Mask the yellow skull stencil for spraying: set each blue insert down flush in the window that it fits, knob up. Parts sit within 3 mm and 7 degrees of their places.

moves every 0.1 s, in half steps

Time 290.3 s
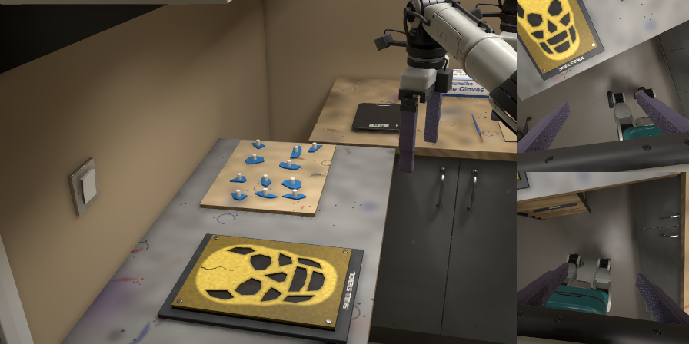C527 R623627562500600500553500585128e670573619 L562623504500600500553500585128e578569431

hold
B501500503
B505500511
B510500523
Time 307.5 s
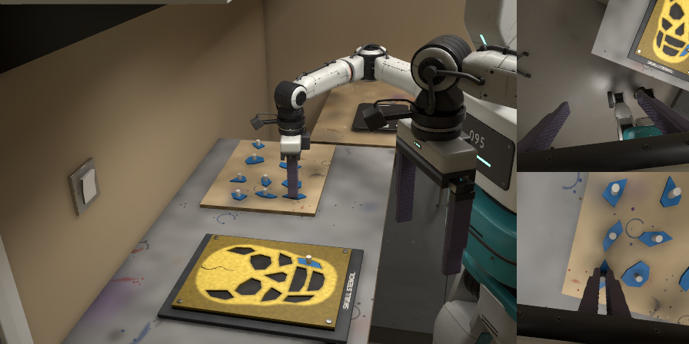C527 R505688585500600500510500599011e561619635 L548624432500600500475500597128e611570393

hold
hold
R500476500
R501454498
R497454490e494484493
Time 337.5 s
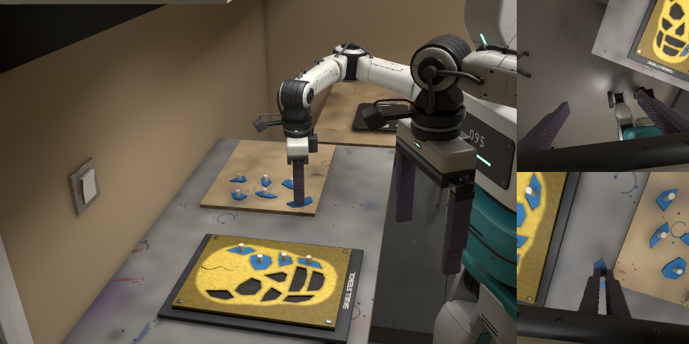C527 R508678556500600501500499600011e543614622 L548624432500600499475501597128e611569393

R507500374497452501500
R507500372498452499500
R507500372498452499500
R507500372500452500500e447494389
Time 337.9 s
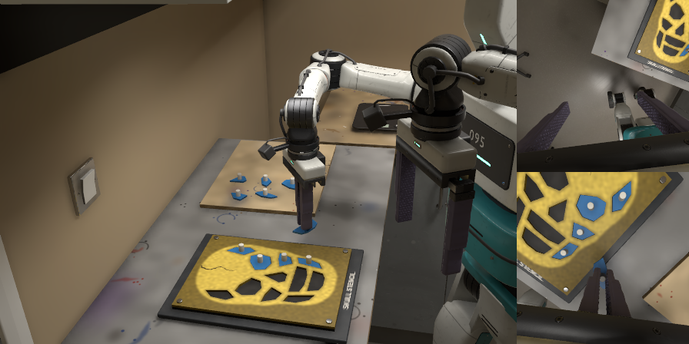C527 R510678528501600501464500593011e527613601 L548624432500600499475501597128e611569393

R507500372499452502500e457492384
R506500376497452501500e469494387
R506502393497458501500
R504506413497466501500
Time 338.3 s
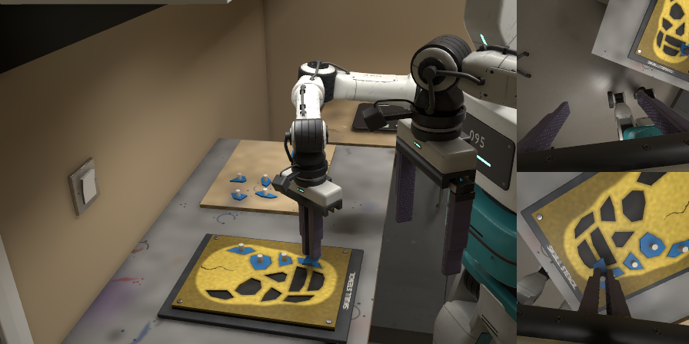C527 R512678502501600501434500575011e520612576 L548624431500600499475501597128e611569393

R502512441497478501500
R501520466497488501500
R500526485499494502500
R499526497
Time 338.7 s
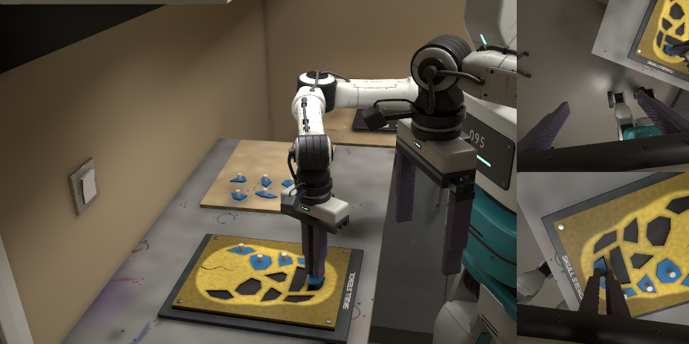C527 R512682493500600500426500567011e519614568 L548624432500600500475500597128e611569393

R499516502500500500500
hold
hold
hold
R500502500
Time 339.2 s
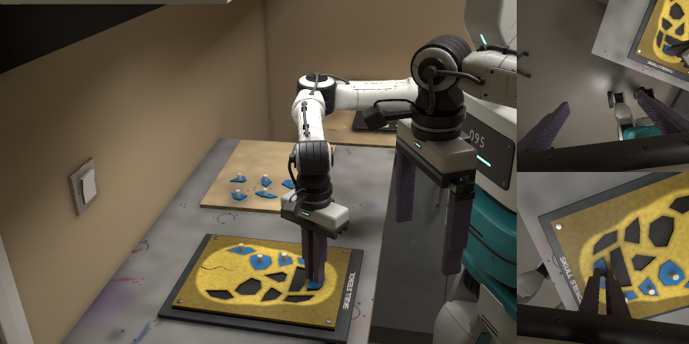C527 R512684493500600500426500567011e519615568 L548624432500600500475500597128e611569393

R499506502
R499510502
R500512500
R500508500
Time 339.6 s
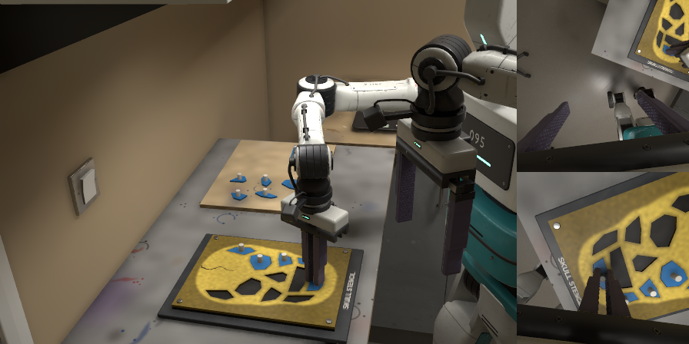C527 R512687493500600500426500567011e519616568 L548624432500600500475500597128e611569393

hold
hold
R500500500500500500512
hold
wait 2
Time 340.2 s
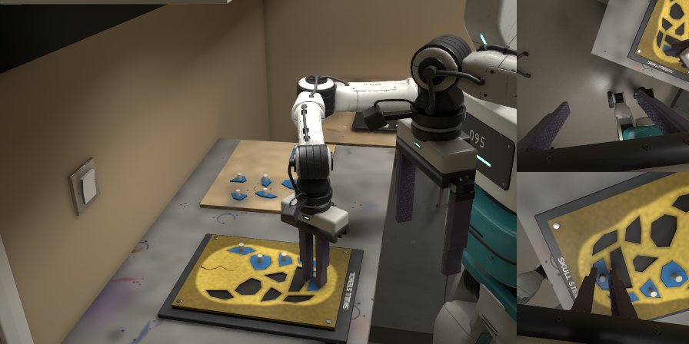C527 R512687493500600500426500567023e519616568 L548624432500600500475500597128e611569393

hold
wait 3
R500478500
R499458502
R500460511
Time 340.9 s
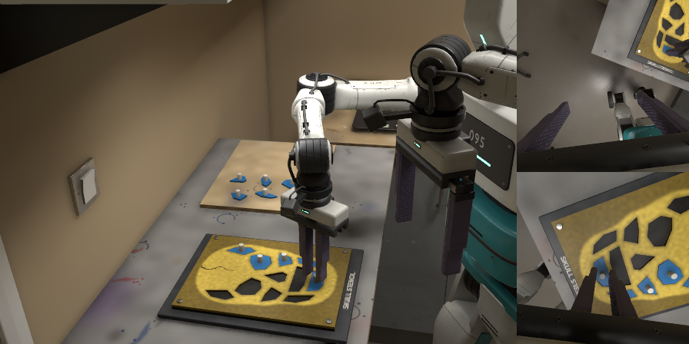C527 R512682493500600500426500567023e519614568 L548624432500600500475500597128e611569393

R501476524500500500511
R499486547e504488549
R499494573e508492572
R501498597501502498500e515498592
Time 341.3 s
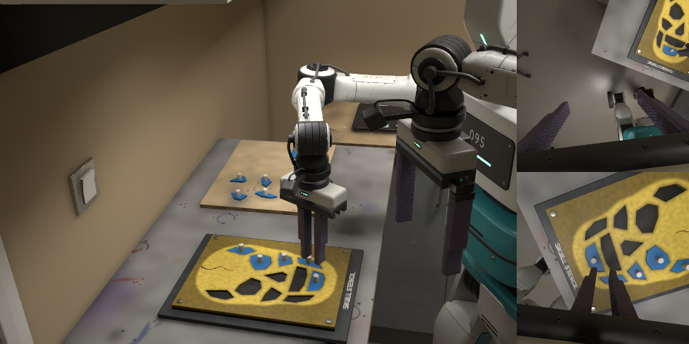C527 R512678503499600500426500567023e520612578 L548624432500600500475500597128e611569393

R500500614e525502605
R499500622e537506613
R499500624e548506613
R499500624502502501500e557504606
